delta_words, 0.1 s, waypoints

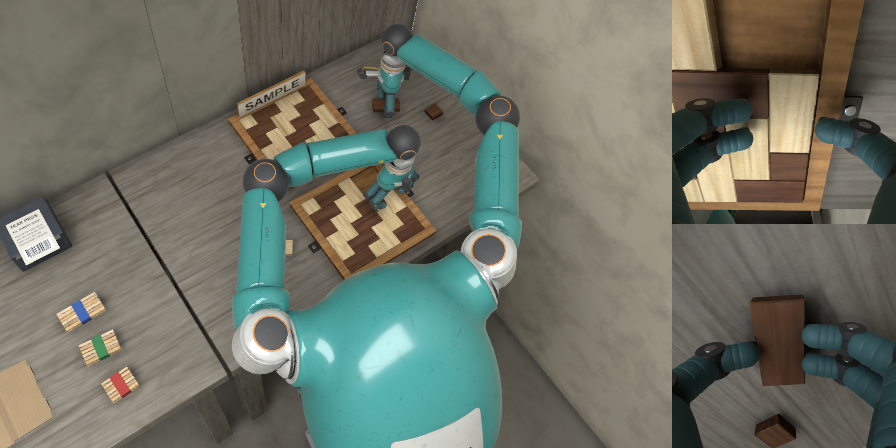R 200 1401 1100, 0 100 0, -6 0 100, 29, tips 0 -26 129, 12 20 130, -12 20 130. L 201 1395 815, 1 100 1, 84 -1 54, 43, tips 0 31 130, 12 -29 131, -12 -29 131. Base. Camera 1423, 4 88 47, 100 -5 0

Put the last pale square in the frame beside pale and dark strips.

R left 2 up 21 near 13 tipaway 0 close 14t500505499i500496499m500496499 L left 23 up 10 near 11 cw 4 open 1t500500500i500499500m500499500 B500500500
